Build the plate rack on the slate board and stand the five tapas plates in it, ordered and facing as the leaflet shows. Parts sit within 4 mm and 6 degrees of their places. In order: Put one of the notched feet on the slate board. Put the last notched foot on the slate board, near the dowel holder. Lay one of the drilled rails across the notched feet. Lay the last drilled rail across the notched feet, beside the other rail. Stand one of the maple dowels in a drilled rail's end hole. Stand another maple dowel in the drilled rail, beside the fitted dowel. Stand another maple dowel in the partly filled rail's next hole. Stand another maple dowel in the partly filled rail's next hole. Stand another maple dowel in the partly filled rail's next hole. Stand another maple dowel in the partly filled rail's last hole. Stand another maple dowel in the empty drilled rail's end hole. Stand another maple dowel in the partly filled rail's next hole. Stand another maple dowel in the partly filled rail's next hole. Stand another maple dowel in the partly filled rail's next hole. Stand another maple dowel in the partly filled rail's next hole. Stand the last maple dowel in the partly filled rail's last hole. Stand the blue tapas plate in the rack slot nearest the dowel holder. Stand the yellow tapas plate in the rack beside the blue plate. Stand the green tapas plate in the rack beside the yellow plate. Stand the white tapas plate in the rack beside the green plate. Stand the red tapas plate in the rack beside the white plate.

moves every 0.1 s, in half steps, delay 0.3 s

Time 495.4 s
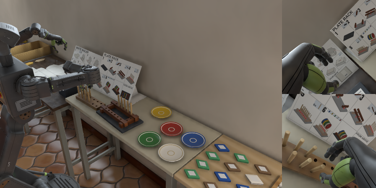C530 R397715656500600500577500564036t515521624i524572625m506572625r491540566l479538559e426656579 L346664709515598508414517452044t515483624i524424626m506424625r490460566l478461559e248651693

R503532497i500495500m500495500
R503528497t500504500i500495500m500495500
R500526497i500495500m500495500
R499522496500500500500t500504500i500494500m500495500
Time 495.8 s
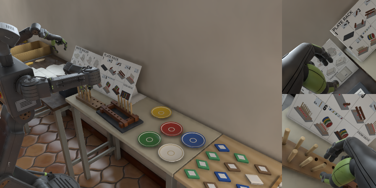C530 R398719655500600500577500564029t515524624i524568625m506569625r491540566l479538559e426658579 L346664709515598508414517452044t515483624i524424626m506424625r490460566l478461559e248651693

R499512496t500504500i500494500m500495500
Rt500504500i500494500m500495500
Rt500504500i500494500m500495500
Rt500504500i499494500m500494500
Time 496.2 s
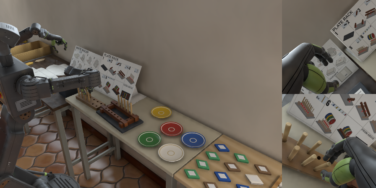C530 R398724655500600500577500564021t515528624i524563626m506564625r491540566l479538559e426661579 L346664709515598508414517452044t515483624i524424626m506424625r490460566l478461559e248651693

Rt500504500i499494500m500494500
Rt499504500m500494499
Rt500504499i500498499m500499499
Rt501509497i499497498m500498498r499501498l500501499
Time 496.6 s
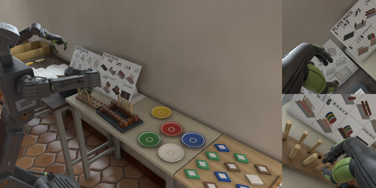C530 R398725655499600500577501564008t516533624i524555626m506557626r491540566l479538559e426661579 L346664709515598508414517452044t515483624i524424626m506424625r490460566l478461559e248651693

Rt501513496i499495498m499496497r500500497l501500497
Rt501509497i499496498r500500497l501500497
R500492497t500506498r500500497l501500497
R500474497t500505498i499497498m500496498r500500497l500500497
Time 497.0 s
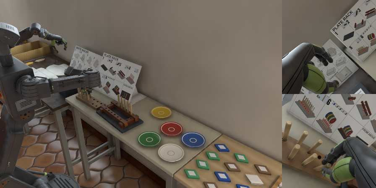C530 R398725655500600500577500564004t515534624i524552626m507555626r490540565l479539559e426661579 L346664709515598508414517452044t515483624i524424626m506424625r490460566l478461559e248651693

R502452496t500504499i499498499m500497499r500500497
R518438488r500500497l500501498
R542432478t500504499r500501498
R565438469m500498499
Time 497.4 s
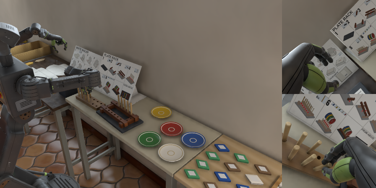C530 R398723655500600500577500564003t515535624i524552625m506555625r490540561l479539555e426660579 L346664709515598508414517452044t515483624i524424626m506424625r490460566l478461559e248651693

R582446464r499502500l500501500
R592458461
R595466461
R596478460t500503499
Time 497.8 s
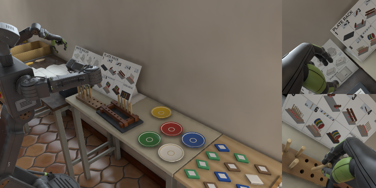C530 R406710652500600500577500564004t515535624i524553625m506555625r491541559l479540553e430653571 L346664709515598508414517452044t515483624i524424626m506424625r490460566l478461559e248651693

R598488458i500498500l500500501
R598502458
R593512459502500499500
R574524467
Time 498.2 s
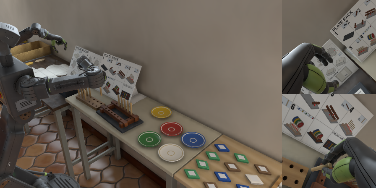C530 R427703643499600500577501564004t515535624i524553625m506555625r490542559l478541553e434649554 L346664709515598508414517452044t515483624i524424626m506424625r490460566l478461559e248651693

R549532478t500505499i499498499m500497499
R522522489
R506506495
hold
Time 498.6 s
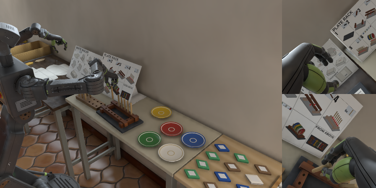C530 R446706635500600500577500564004t515534624i524552626m506555625r490542559l478541554e436652542 L346664709515598508414517452044t515483624i524424626m506424625r490460566l478461559e248651693

hold
hold
R499498498
R500502500
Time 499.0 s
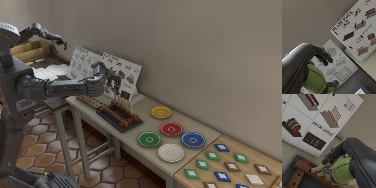C530 R450709634500600500577500564004t515535624i524552625m506555626r490542559l478541554e436653540 L346664709515598508414517452044t515483624i524424626m506424625r490460566l478461559e248651693

R504508502
R504514502
R502514499
R500514497
R499514496
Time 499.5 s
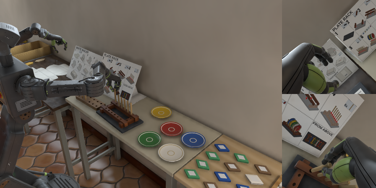C530 R450710634500600500577500564004t515535624i524552625m506555626r490542559l478541554e436654541 L346664709515598508414517452044t515483624i524424626m506424625r490460566l478461559e248651693

R497516497
R499518498
R499518498
R499518498
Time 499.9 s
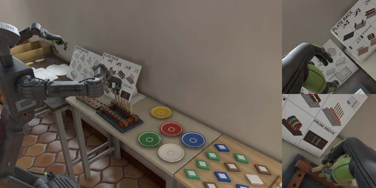C530 R450713634500600500577500564004t515535624i524552625m506555626r490542559l478541554e436655541 L346664709515598508414517452044t515483624i524424626m506424625r490460566l478461559e248651693

R500512497
R500504497
hold
hold
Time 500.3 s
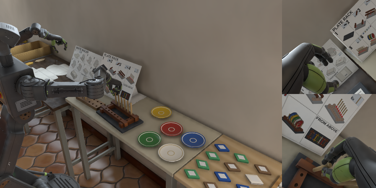C530 R450718634500600500577500564004t515535624i524552625m506555626r490542559l478541554e436657541 L346664709515598508414517452044t515483624i524424626m506424625r490460566l478461559e248651693

Rt500502499i500499499m500498499
Rt500501500i500499500m500499500
Rt500498500i500502500m500502500
R499496498t500496500i500504500m500505500
Rt500489500i501516501m500513500r500500502l500500501
R499494498t500485500i500520500m500517500l500500502
R500480497t500491500i499514499m500512499
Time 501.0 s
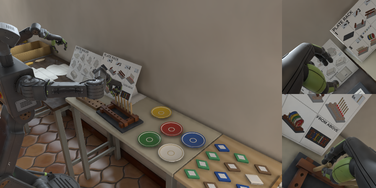C530 R450718634500600500577500564005t515534624i524553626m506555626r490542559l478541554e436658541 L346664709515598508414517452044t515483624i524424626m506424625r490460566l478461559e248651693

R496462498t500497500i499506499r500500502l500500502
R478452511500504500500m500501500
R458450524500510500500r500500502l500500502
R438460541500514500500r500500502
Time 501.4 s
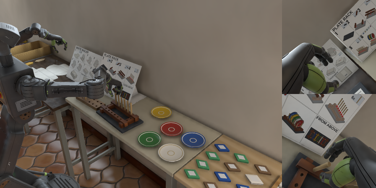C530 R450717634500600500577500564036t515521624i524571625m506572625r490542561l478541556e436657541 L346664709515598508414517452044t515483624i524424626m506424625r490460566l478461559e248651693

R423472551500518500500l501500501e489480584
R415484554499518498500
R417490553499518498500r500499501l501499501
R417500553500520500500
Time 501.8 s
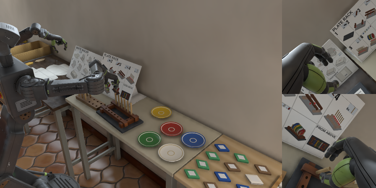C530 R442707639500600500581500559036t515521624i524572625m506573625r490542563l478541558e435653548 L346664709515598509414517452044t515483624i524424626m506424625r490460566l478461559e248651693

R417506553500520500500r500499501
R418516552500518500500r500499501
R420522551500518500500l500499501
R423530548500518500500
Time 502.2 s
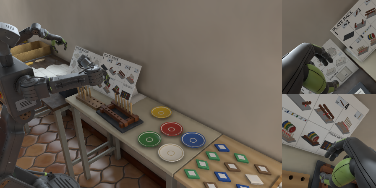C530 R424705652500600500589500547036t515521624i524572625m506573625r490541565l478540559e431651569 L346664709515598508414517452044t515483624i524424626m506424625r490460566l478461559e248651693

R428532544500516500500
R446528535501512502500
R464518522501508502500l501500500
R481510508
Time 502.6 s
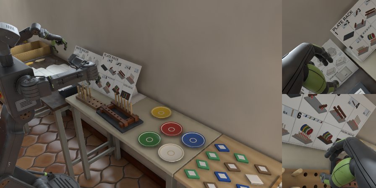C530 R406710664500600500594500534036t515521624i524572625m506573625r490540566l478539560e420654588 L346664709515598508414517452044t515483624i524424626m506424625r490460566l478461559e248651693

hold
hold
hold
R500512500t500505500i500496500m500495500
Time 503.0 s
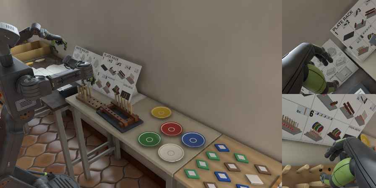C530 R397715670500600500596500527036t515521624i524572625m506573625r490540566l479539560e413657597 L346664709515598508414517452044t515483624i524424626m506424625r490460566l478461559e248651693

R500528500
R499534498i500496500m500495500
R499530496t500504500i500496500m500495500
R499524496501500502500t500504500i500496500m500495500
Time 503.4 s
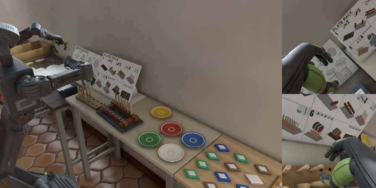C530 R398717670500600500596500527034t515522624i524572625m506572625r490540566l479539560e413658597 L346664709515598508414517452044t515483624i524424626m506424625r490460566l478461559e248651693

R500522497t500504500i500496500m500495500
R500512497t500504500i500496500m500495500
R500502497t500504500i500496500m500495500
Rt500504500i500496500m500495500
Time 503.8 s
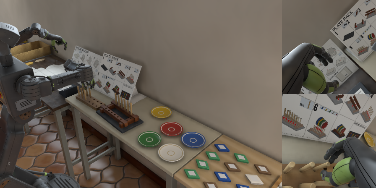C530 R397724671499600500596501528022t515528624i524566625m506565625r490540566l479539560e412661598 L346664709515598508414517452044t515483624i524424626m506424625r490460566l478461559e248651693

Rt500504500i500496500m500495500
Rt500504500i500496500m500495500
Rt499504500i500496500m500494500
Rt499499500i500495500m500500499
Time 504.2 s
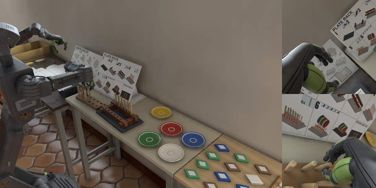C530 R397725671499600500596501528012t515533624i524561625m506558626r490540566l479539560e412662598 L346664709515598508414517452044t515483624i524424626m506424625r490460566l478461559e248651693

Ri500495500
Ri500495500
Rt500505499i500500499m500498499
R500496497t501509498i499499499m500495499r500500499l500500498
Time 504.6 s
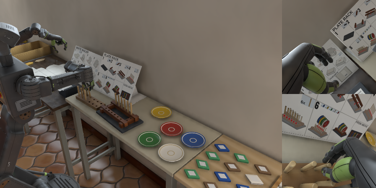C530 R397725671499600500596501528007t515534625i524556625m506555626r490540566l479539560e412662598 L346664709515598508414517452044t515483624i524424626m506424625r490460566l478461559e248651693

Rt501507498m500496499r500500497
R500492497t500505499l501500497
R499474496r500500497
R502454493499500498500r500501497l500501498
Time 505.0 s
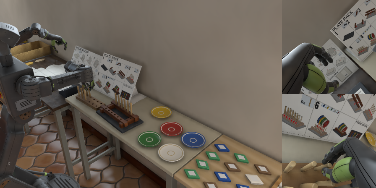C530 R397725671499600500596501528005t515535624i524554625m506556625r490540566l479539559e412662598 L346664709515598508414517452044t515483624i524424626m506424625r490460566l478461559e248651693

R514444476500498497500
R530442455500494500500
R547452435500490500500
R559462420500488500500
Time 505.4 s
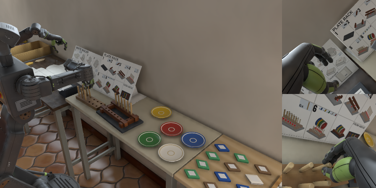C530 R398720670500600500596500527004t516535625i523554625m506556626r490540562l479539556e412659597 L346664709515598508414517452044t515483624i524424626m506424625r490460566l478461559e248651693

R562468415500488500500t499505498m500496498r500501499l500500499e557486409
R562472415498488501500
R562476415498488501500
R562480415500488500500
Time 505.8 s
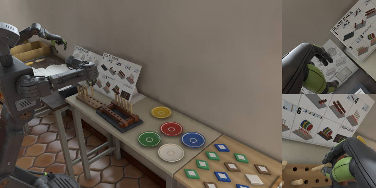C530 R407710658500600500594500534004t516535625i523554625m506556626r490541561l478540556e424652583 L346664709515598508414517452044t515483624i524424626m506424625r490460566l478461559e248651693

R562480415500488500500
R564484414500488500500
R564488414500488500500
R564492414500488500500
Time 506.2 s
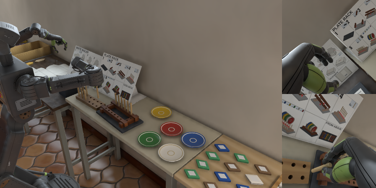C530 R420705640500600500591500542004t515535624i523554625m506555625r490542560l478540555e433650560 L346664709515598508414517452044t515483624i524424626m506424625r490460566l478461559e248650693

R564496414498488501500
R562498415500488500500
R562502415500488500500
R562506415500488500500
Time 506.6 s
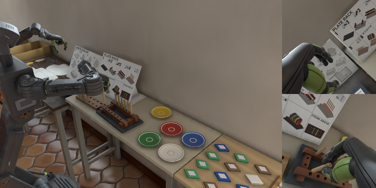C530 R434703621500600500586500550004t515535624i523554625m506555625r490542560l478540555e435650534 L346664709515598508414518452044t515483624i524424626m506424625r490460566l478461559e248650693

R563508417500488500500t498505499
R562512421500488500500
R549520436500492500500
R533526455500494500500
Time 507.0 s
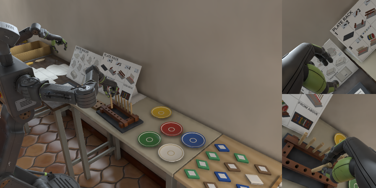C530 R448703602500600500581500558004t515535624i523554625m506555625r490542560l478540555e429652510 L346664709515598508414517452044t515483624i524424626m506424625r490460566l478461559e248650693

R515518477
Rt499504499i501500500
hold
hold
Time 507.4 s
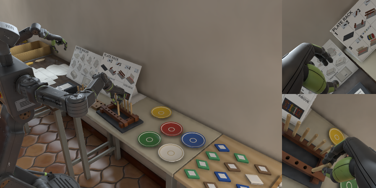C530 R459708588500600500577500564005t514535625i523553625m506555625r490542560l478540555e423654498 L347664709515598509414517452044t515483624i524424626m506424625r490460566l478461559e248650693

hold
R499498498t500505499i499500500
R502502499
R506508501
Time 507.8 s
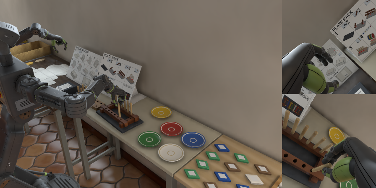C530 R460709587500600500577501564005t514535625i524554625m507555625r490542560l478540555e422654497 L347664709515598508414517452044t515483624i524424626m506424625r490460566l478461559e248650693

R506512501
R503514500
R499514498
R499514498
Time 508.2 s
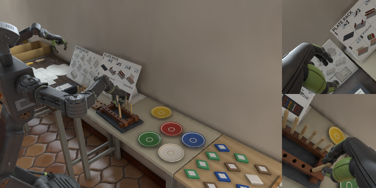C530 R461710587500600500577501564005t515535625i523554625m507555625r490542560l478540555e422655497 L347664709515598508414517452044t515483624i524424626m506424625r490460566l478461559e248650693

R499516498
R497518500
R497518500
R499518498
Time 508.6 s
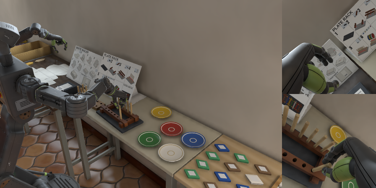C530 R461714587500600500577501564005t515535625i523554625m507555625r490542560l478540555e423655498 L347664709515598508414517452044t515483624i524424626m506424625r490460566l478461559e248650693

R499512498
hold
hold
hold
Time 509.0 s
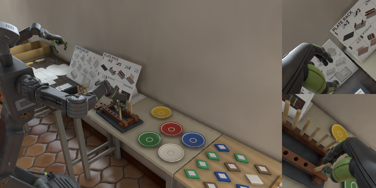C530 R461718587500600499577500564005t515535625i523554625m507555625r490542560l478540555e423656498 L347664709515598508414517452044t515483624i524424626m506424625r490460566l478461559e248650693

Rt500504499m500497499
R499498498t500501500m500499500
Rt500499500i500501500m500501500
Rt500497500i500504500m500503500
Rt500495500i500506500m500505500
R499494498t500485499i500517500m500517499r500500502l500500502
R499478498t500489499m500514499r500498503l501499503
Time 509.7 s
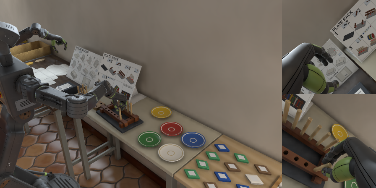C530 R461718588500600499577500564006t515534625i523554625m507556626r490542560l478540555e423656498 L347664709515598508414517452044t515483624i524424626m506424625r490460566l478461559e248650693

R494460502m500510500r500499504l501499504
R477452522r500499503
R455454543r500500502
R439464561r500500502l500500501
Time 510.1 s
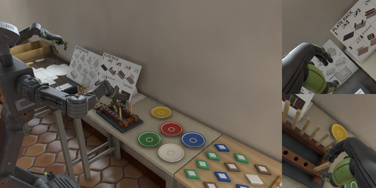C530 R461717587500600499577501564032t515522624i523569625m507570625r490541562l478540556e423656498 L347664709515598508414517452044t515483624i524424626m506424625r490460566l478461559e248650693

R431476570e532486564 Le503500500
R426484574e533484574
R426486574
R425492572
